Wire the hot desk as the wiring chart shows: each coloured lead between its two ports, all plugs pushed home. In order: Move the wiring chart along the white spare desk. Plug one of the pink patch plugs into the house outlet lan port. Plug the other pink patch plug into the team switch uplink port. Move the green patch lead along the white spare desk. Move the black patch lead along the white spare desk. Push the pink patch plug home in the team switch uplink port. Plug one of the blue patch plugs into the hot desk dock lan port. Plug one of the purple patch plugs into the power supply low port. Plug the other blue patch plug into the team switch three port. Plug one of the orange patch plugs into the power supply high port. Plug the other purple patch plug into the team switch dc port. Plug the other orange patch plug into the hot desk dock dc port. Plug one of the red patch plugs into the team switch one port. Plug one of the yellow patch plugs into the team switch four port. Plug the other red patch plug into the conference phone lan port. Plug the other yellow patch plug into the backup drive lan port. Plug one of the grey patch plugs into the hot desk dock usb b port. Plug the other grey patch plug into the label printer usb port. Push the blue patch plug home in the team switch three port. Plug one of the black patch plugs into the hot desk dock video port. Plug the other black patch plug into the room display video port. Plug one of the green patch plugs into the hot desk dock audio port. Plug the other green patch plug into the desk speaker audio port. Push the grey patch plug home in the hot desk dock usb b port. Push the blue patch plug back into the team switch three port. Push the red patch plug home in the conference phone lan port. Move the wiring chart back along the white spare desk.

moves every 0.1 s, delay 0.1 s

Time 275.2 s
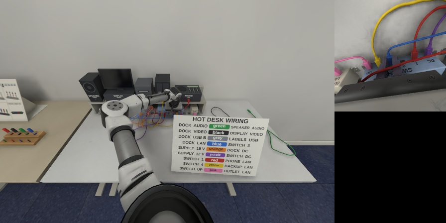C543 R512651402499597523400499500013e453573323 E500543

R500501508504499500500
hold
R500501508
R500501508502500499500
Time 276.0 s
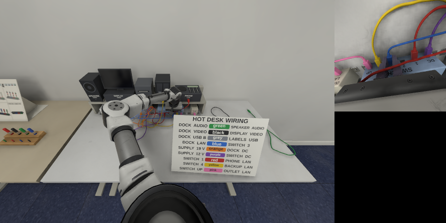C543 R512651402499598520400499499013e455573324 E500543

R500500509498500500500
R500500509499500500500
R500501508501500500500
R500501506502500500500
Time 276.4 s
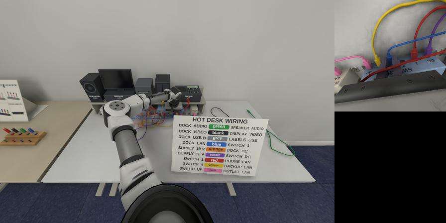C543 R512652402499598520400499499013e455573324 E500543

R500501504503500500500
R500501503
hold
hold
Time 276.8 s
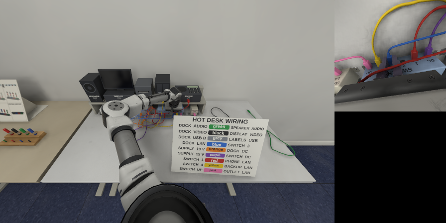C543 R512652401499598521400499500013e454573323 E500543

R500501501
R500501499
hold
hold
R500500500500500500512
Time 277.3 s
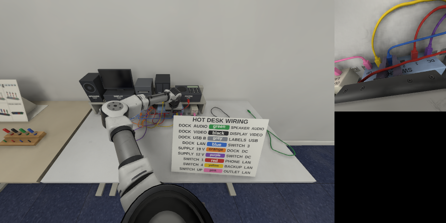C543 R512652401499597523400499500013e453573322 E500543

hold
hold
hold
hold
hold
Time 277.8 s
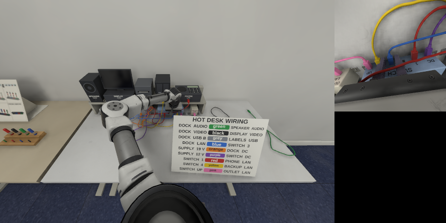C543 R512652401499597523400499500025e453573322 E500543

R500501501
hold
hold
hold
R500486498
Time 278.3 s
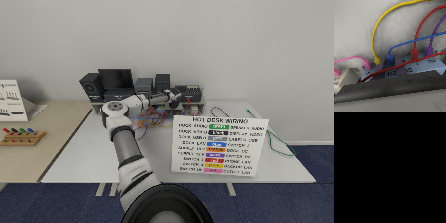C543 R512652401499597523400499500025e453573323 E500543

R500471496e497481496
R500454495e497473494
R500444496500499500507e497470493
R501438497e499469492
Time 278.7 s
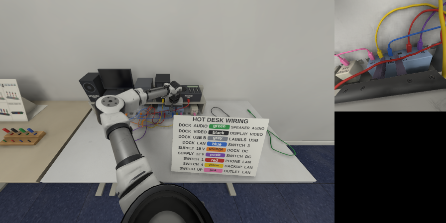C543 R512635400499597523400499499025e452563320 E500543

R502437496500500500500e501469492
R511442489500502500500e503471493
R523449482500503500500e506473495
R538466478500508500500
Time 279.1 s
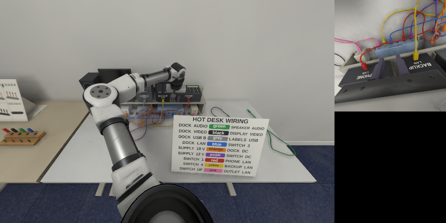C543 R516610395499597523400499501032e453551317 E500543

R549483478500513500500e515504511
R555494479499515500500
R556499479499515500500
R557500478500515500500
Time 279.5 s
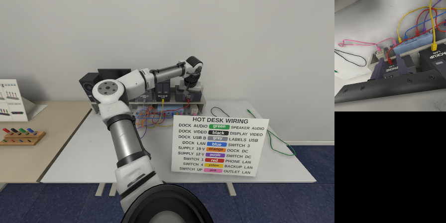C543 R538605386504597522402499521032e461552322 E500543

R557501478500515500500e529500514
R557501479500516500500e532499513
R556500478500516500500e534500512
R556500478500515500500e535502512
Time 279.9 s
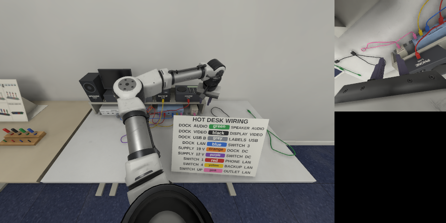C543 R559606379508597521408499540032e471552327 E500543

R556499479500515499500e538502511
R557500479500516499500e540503510
R557501478500516500500e542504508
R556500478500515500500e544504506
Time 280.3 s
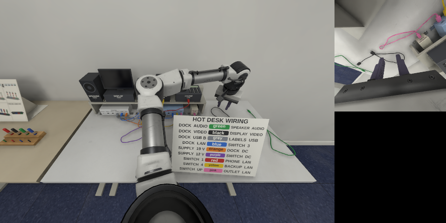C543 R583606370513597519420499560032e487553332 E500543

R556500478500515500500e545505503
R556500478500515499500e546505501
R555500478500515499500e546505498
R551500480500514499500e544505496
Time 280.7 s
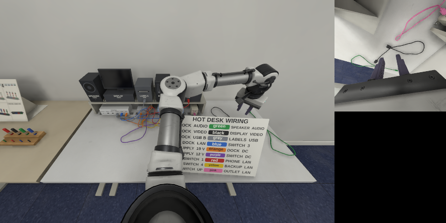C543 R610605359517597514437500578032e511555333 E500543

R544500482500512500500e539505495
R533500486500509500500e530503495
R523500491500507500500
R512500496
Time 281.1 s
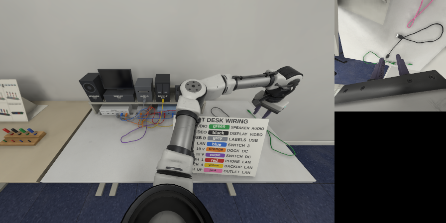C543 R624606354518598512448500586032e523557332 E500543

hold
hold
R500500500
hold
Re498488497
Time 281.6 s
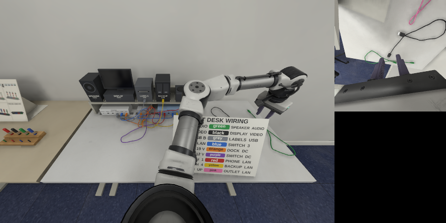C543 R626606353519598511450500587032e526557331 E500543

Re498477494
Re499473491
Re501474490
Re501476490
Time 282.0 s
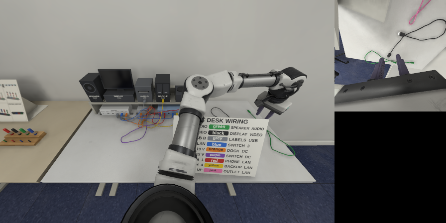C543 R626606353519598511450500587032e526550329 E500543

hold
hold
hold
hold
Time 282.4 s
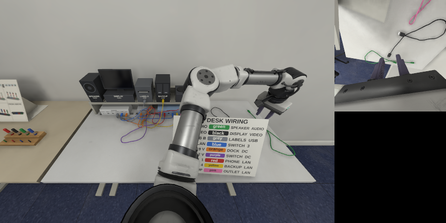C543 R626606353519598511450500587032e526544326 E500543

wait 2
B504496500
B510489500
B518480501
R502502501500500500500 B525473501
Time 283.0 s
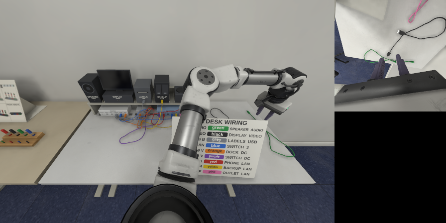C543 R626606353519598511450500587032e526544327 E500543

B530467501
B533463500
B535461501
B536461501
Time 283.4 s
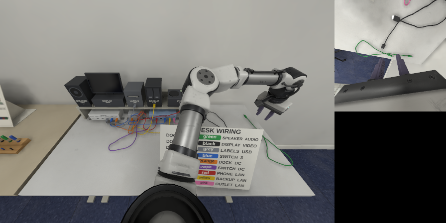C543 R626606353519597511450500587032e524544325 E500543

B534463501
B531466501
B526472501
B520478500
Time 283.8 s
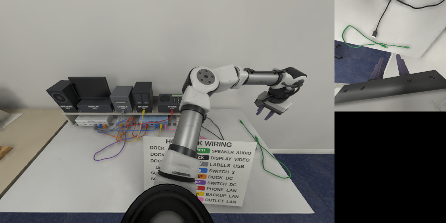C543 R626606353519598511450500587032e524544325 E500543

B513486500
B506493500
hold
hold
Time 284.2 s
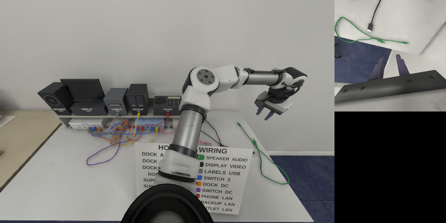C543 R626606353519598511450500587032e526544326 E500543

hold
hold
R500511496500503500500e498510505
R500523490500507500500e496520509
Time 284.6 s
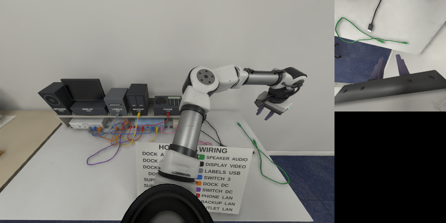C543 R626606353519597511450500587032e526544326 E500543

R501536485500511500500
R502545483500514500500
R502550480500515500500e499524508
R502550479500515500500e500523507
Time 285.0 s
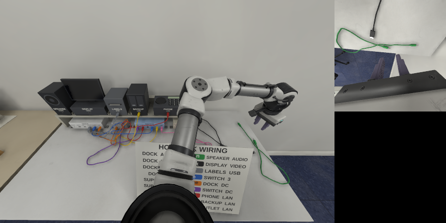C543 R626622346521598508466500594032e525553330 E500543

R501546482500513500500e501522505
R501541485500511499500e501521504
R501531490500508499500e501516502
R500521493500505500500
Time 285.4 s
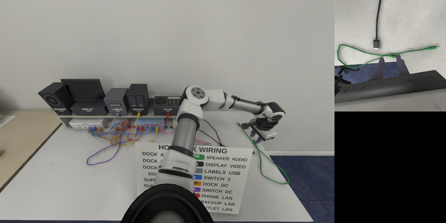C543 R627641339522597504483500599032e525563332 E500543

R500511497
hold
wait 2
R500500500
R500500499500501500500
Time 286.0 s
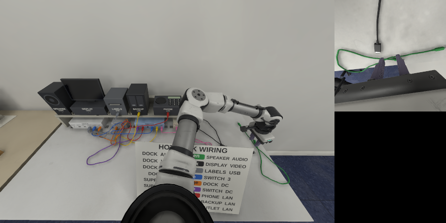C543 R627645338522597503486500599032e526565333 E500543

R499502494500507500500
R497503488500513500500
R497504483500518500500
R497504481500520500500e497504502
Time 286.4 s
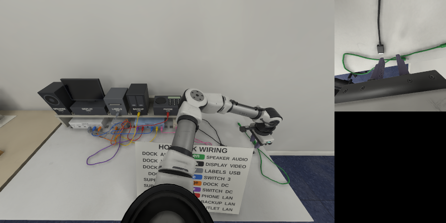C543 R626645335523597500499500600032e525567333 E500543

R497503485500516500500e498503501
R498502490500511500500e498502501
R499502495499506500500e499503500
hold
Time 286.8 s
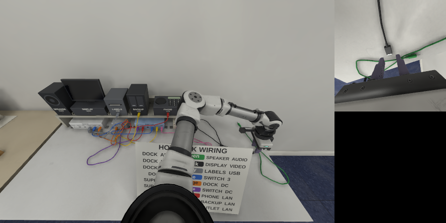C543 R625648329522597495520501598032e524570334 E500543

hold
R500498500
R499502500
R495512501
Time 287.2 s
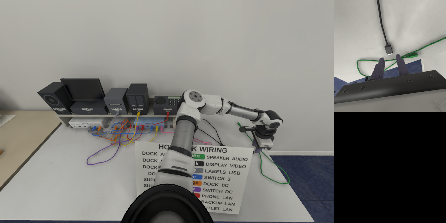C543 R625646329522597494521501598032e524568334 E500543

R492522502
R494523502
R497519500
R499511500
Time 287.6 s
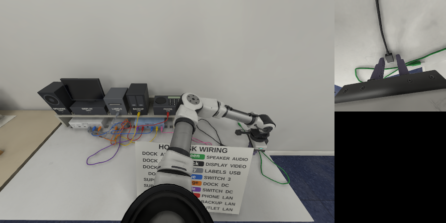C543 R623654329522597494521501598032e522572334 E500543

R500504500
hold
R500502500500500500468
hold
hold
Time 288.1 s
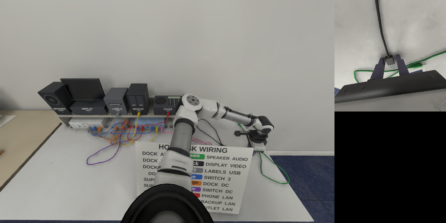C543 R623656329523597494521501598032e522574334 E500543

hold
hold
hold
hold
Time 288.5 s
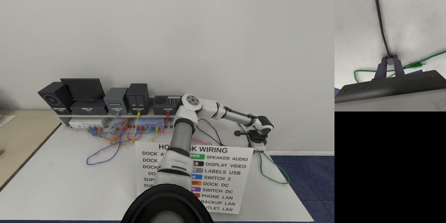C543 R623656330523597494521501598019e522574335 E500543

hold
R500488500e500490500
R500472501500499500500e496482500
R498453504500498498500e488474500
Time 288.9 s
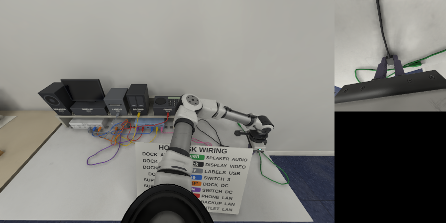C543 R623652330523597495520501598019e522572334 E500543

R494442507499497496500e480473500
R492433512499495494500e474470499
R490432513499494494500e472471498
R489432514499494493500e473473497
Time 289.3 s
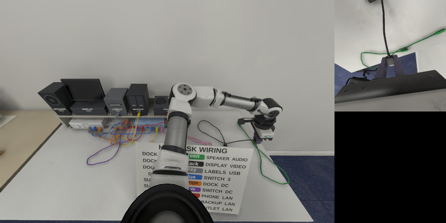C543 R620625334530595496514500599019e512558334 E500543

R489432515499494493500e474475495
R490433515499494492500e475477494
R491433513499494491500e476488497
R491433512499495488500e476497499
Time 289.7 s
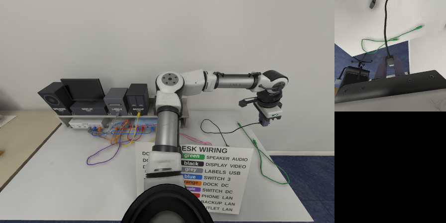C543 R615596340542591498505500600019e501550332 E500543

R492434511499496485500e475498498
R493434510500496483500e475495496
R494433509500496482500e477494496
R494434509500496482500e479495496
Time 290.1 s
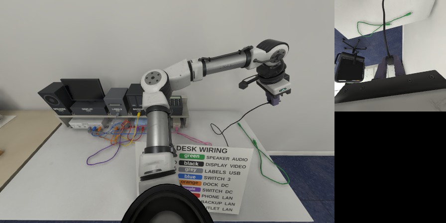C543 R612568344562579501499500600019e490548331 E500543

R494434509500496482500e482495495
R494435508501496482500e485495495
R494434508501496482500e488495496
R495433508501496482500e492494496
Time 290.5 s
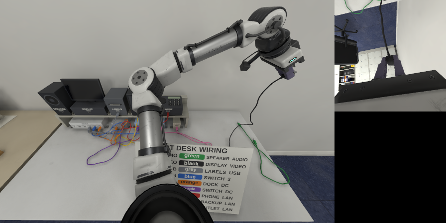C543 R610543347578563505493500600019e485546329 E500543

R496433506502497483500e496492496
R498433504502498484500e502490496
R499432501502498485500e511495500
R500432500501498486500
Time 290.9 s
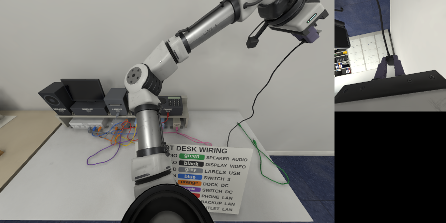C543 R609515350590543510489500599019e483542327 E500543

R500432500501498486500
R500431500502498485500e521490498
R500431499502498485500e527492500
R500432498502497486500e529489497
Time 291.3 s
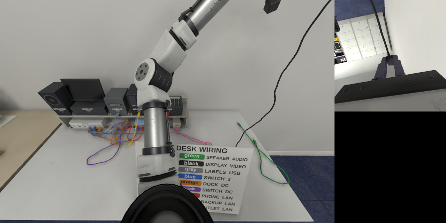C543 R609485350596523513487500599019e491538327 E500543

R499433494502497486500e530487494
R495437481502498488500e527487493
R491443469502499490500e523486492
R489453463501499493500e515485491
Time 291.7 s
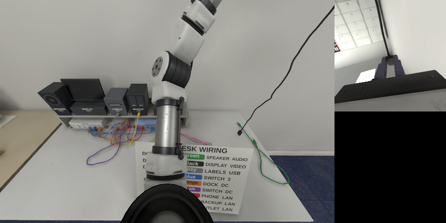C543 R607458344599505516484500599019e503534324 E500543

R490464462501499495500e511486490
R492474469501499497500e510490492
R494483478500499498500
R497491489500500499500
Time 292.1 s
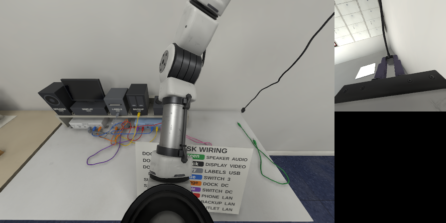C543 R603444331598499518482500598019e509528321 E500543

hold
hold
hold
hold
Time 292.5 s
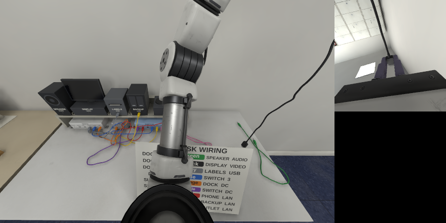C543 R603443329598498518482500598019e509527320 E500543

hold
hold
hold
hold
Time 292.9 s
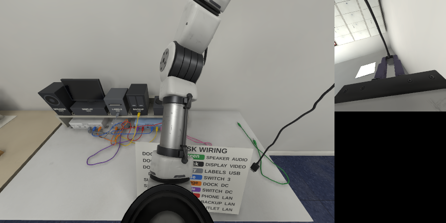C543 R603443329598498518482500598019e509527320 E500543

hold
hold
hold
hold
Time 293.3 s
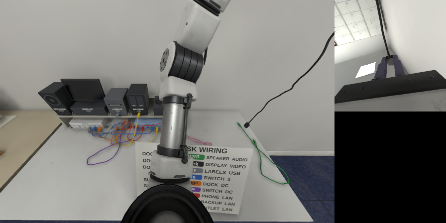C543 R603443329598498518482500598019e509527320 E500543

hold
hold
hold
hold
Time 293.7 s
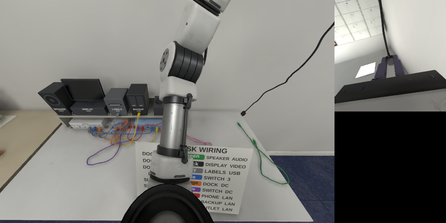C543 R603443329598498518482500598019e509527320 E500543

hold
hold
hold
hold
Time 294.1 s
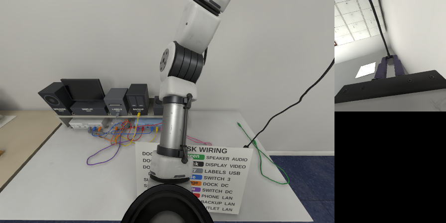C543 R603443329598498518482500598019e509527320 E500543

hold
hold
hold
hold
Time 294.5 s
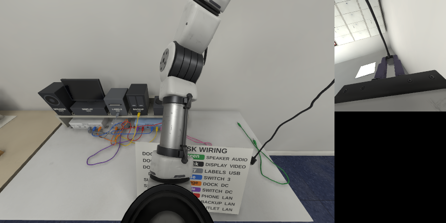C543 R603443329598498518482500598019e509527320 E500543

hold
hold
hold
hold
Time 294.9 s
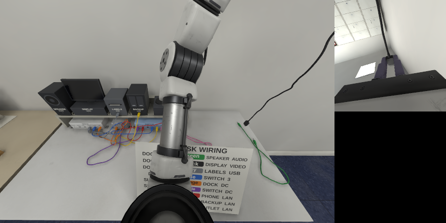C543 R603443329598498518482500598019e509527320 E500543

hold
hold
hold
hold
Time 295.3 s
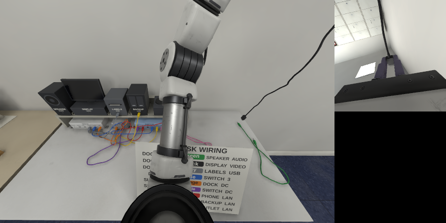C543 R603443329598498518482500598019e509527320 E500543

hold
hold
hold
hold
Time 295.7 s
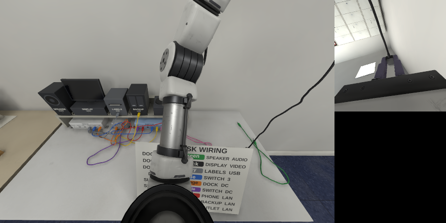C543 R603443329598498518482500598019e509527320 E500543

hold
hold
hold
hold
